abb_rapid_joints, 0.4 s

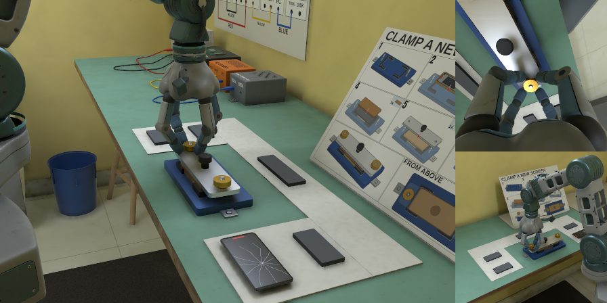R joints -39 53 15 115 0 51 -96, 506 20 54, 0 0 -100, 14 99 0, 34, tips 0 -27 157, 26 0 157, 0 26 157, -27 0 157. Torso joints 556. Base. Camera -73 -592 387, 69 61 -39, 67 -74 2
MoveAbsJ [-38.9,53.0,15.1,115.1,0.3,50.7,-96.0], vmax, fine, tool0;
g_MoveTo 33.6;
Set_thumb [0.0,-26.6,157.5];
Set_index [26.1,0.0,157.2];
Set_middle [0.0,26.0,157.5];
Set_ring [-26.5,0.0,157.0];
Set_torso [556.3];
Set_base [0.0,0.0,0.0];

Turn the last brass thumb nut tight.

MoveAbsJ [-36.3,49.7,13.8,116.7,0.3,50.2,-118.7], vmax, fine, tool0;
g_MoveTo 33.7;
Set_thumb [0.0,-26.7,157.5];
Set_index [26.3,0.0,157.1];
Set_middle [0.0,26.1,157.5];
Set_ring [-26.6,0.0,156.9];
